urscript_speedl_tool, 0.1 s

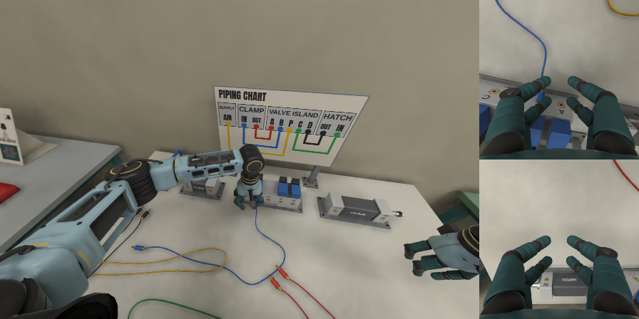R 463 473 111, 0 100 0, -98 0 19, 22, tips 19 -19 131, 19 19 131, -19 19 131, -19 -19 131. L 31 536 332, -1 100 -3, -100 -1 -6, 24, tips 19 20 131, 19 -20 131, -19 -20 131, -19 20 131. Base. Head 11 43. Camera 630, 0 68 73, 100 0 0

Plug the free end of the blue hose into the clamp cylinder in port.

speedl(in_tool([0.002, 0.004, -0.002, 0.00, 0.00, 0.00]), a=5) # right
rq_move(203) # right
set_thumb([0.000, 0.000, 0.000]) # right
set_index([0.000, 0.000, 0.000]) # right
set_middle([0.000, 0.000, 0.000]) # right
set_ring([0.000, 0.000, 0.000]) # right
speedl(in_tool([0.040, 0.229, 0.014, 0.03, -0.03, -0.79]), a=5) # left
rq_move(202) # left
set_thumb([0.000, 0.000, 0.000]) # left
set_index([0.000, 0.000, 0.000]) # left
set_middle([0.000, 0.000, 0.000]) # left
set_ring([0.000, 0.000, 0.000]) # left
set_base([0.000, 0.000, 0.00])
set_head([0.00, 0.00])
